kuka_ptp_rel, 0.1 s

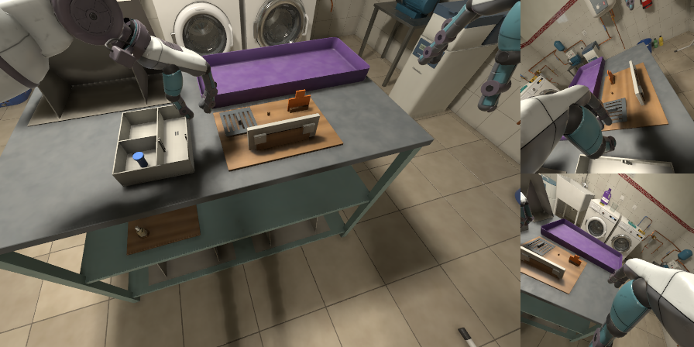R joints 58 125 -18 135 94 -43 43, 537 -412 240, 0 0 -100, 100 0 0, 119, tips 21 -14 152, 30 130 154, 6 130 155. L joints 123 48 -84 111 88 -57 3, 711 52 108, -1 0 -100, -48 87 1, 25, tips 21 -36 153, 30 -81 155, 6 -81 154. Torso joints 288. Base. Camera 248 -14 448, 58 -11 -81, -19 -98 0

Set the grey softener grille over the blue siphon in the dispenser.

R: PTP_REL {A1 0.25, A2 0.10, A3 0.13, A4 -0.05, A5 0.39, A6 -0.15, A7 -0.23}
L: PTP_REL {A1 -0.10, A2 -2.36, A3 0.34, A4 -2.57, A5 2.28, A6 -0.19, A7 -4.73}
L: GRIP(24.7)
SET_torso({t1 -2.1})
